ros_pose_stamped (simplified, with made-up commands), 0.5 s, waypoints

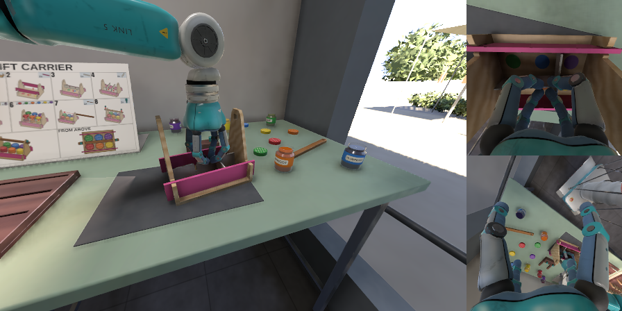R 363 -318 316, 0 0 -100, 0 100 0, 126, tips 0 -73 123, 72 0 123, 0 72 123, -72 0 123. L 483 2 31, 1 0 -100, 91 -41 1, 12, tips 0 15 119, 10 0 117, 0 -10 117, -11 0 118. Base. Head -8 27. Camera 168 -13 199, 88 -12 -46, -14 -99 0
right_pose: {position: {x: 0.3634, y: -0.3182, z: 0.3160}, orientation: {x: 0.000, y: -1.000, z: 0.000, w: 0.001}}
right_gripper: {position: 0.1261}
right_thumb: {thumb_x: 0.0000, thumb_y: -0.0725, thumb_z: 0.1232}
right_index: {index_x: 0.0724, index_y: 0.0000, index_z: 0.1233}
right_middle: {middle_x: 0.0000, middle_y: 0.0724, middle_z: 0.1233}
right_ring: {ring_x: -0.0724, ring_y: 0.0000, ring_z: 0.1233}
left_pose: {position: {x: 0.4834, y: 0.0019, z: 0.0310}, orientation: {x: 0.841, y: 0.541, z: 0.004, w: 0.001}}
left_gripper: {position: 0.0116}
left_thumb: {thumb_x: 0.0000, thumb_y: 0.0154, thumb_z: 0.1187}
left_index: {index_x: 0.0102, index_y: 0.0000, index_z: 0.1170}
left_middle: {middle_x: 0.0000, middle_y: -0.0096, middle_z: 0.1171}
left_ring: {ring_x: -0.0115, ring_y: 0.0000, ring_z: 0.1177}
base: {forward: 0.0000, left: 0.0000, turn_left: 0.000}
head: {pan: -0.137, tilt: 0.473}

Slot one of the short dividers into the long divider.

right_pose: {position: {x: 0.3638, y: -0.3178, z: 0.3166}, orientation: {x: 0.000, y: -1.000, z: 0.000, w: 0.001}}
left_pose: {position: {x: 0.4829, y: 0.0026, z: 0.0274}, orientation: {x: 0.841, y: 0.541, z: 0.002, w: -0.005}}
left_gripper: {position: 0.0355}
left_thumb: {thumb_x: 0.0000, thumb_y: 0.0237, thumb_z: 0.1235}
left_index: {index_x: 0.0245, index_y: 0.0000, index_z: 0.1233}
left_middle: {middle_x: 0.0000, middle_y: -0.0248, middle_z: 0.1234}
left_ring: {ring_x: -0.0278, ring_y: 0.0000, ring_z: 0.1242}
